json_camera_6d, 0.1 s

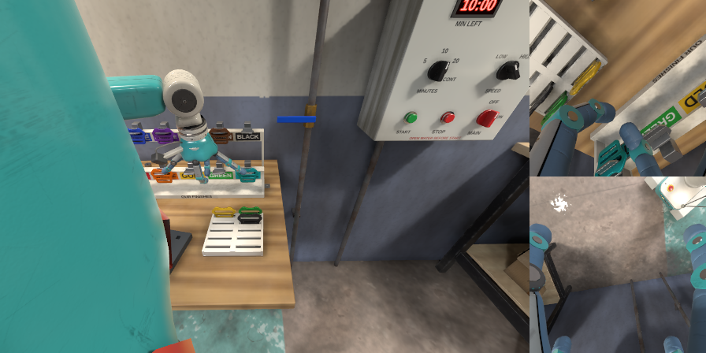R 503 -52 -38, 0 82 57, -58 -47 67, 126, tips 0 -73 123, 72 0 123, 0 72 123, -72 0 123. L -154 -2 519, -1 71 70, -100 0 -1, 126, tips 0 101 103, 12 0 123, 0 -98 106, -12 0 123. Base. Head 55 35. Camera 455, 0 -82 -57
{"right": {"position": [0.503, -0.052, -0.038], "rotation": [-0.818, 0.329, -0.471, -0.575, -0.467, 0.672], "gripper": 0.126, "thumb": [0.000, -0.073, 0.123], "index": [0.072, 0.000, 0.123], "middle": [0.000, 0.072, 0.123], "ring": [-0.072, 0.000, 0.123]}, "left": {"position": [-0.154, -0.002, 0.519], "rotation": [0.006, 0.700, -0.714, -1.000, -0.002, -0.011], "gripper": 0.126, "thumb": [0.000, 0.101, 0.103], "index": [0.012, 0.000, 0.123], "middle": [0.000, -0.098, 0.106], "ring": [-0.012, 0.000, 0.123]}, "base": [0.000, 0.000, 0.000], "head": [0.958, 0.609]}

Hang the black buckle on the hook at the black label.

{"right": {"position": [0.503, -0.052, -0.038], "rotation": [-0.818, 0.330, -0.471, -0.575, -0.467, 0.672], "gripper": 0.126, "thumb": [0.000, -0.073, 0.123], "index": [0.072, 0.000, 0.123], "middle": [0.000, 0.072, 0.123], "ring": [-0.072, 0.000, 0.123]}, "left": {"position": [-0.103, 0.023, 0.518], "rotation": [0.008, 0.711, -0.703, -1.000, 0.002, -0.009], "gripper": 0.126, "thumb": [0.000, 0.101, 0.103], "index": [0.013, 0.000, 0.123], "middle": [0.000, -0.100, 0.105], "ring": [-0.012, 0.000, 0.123]}, "base": [0.000, 0.000, 0.000], "head": [0.958, 0.610]}
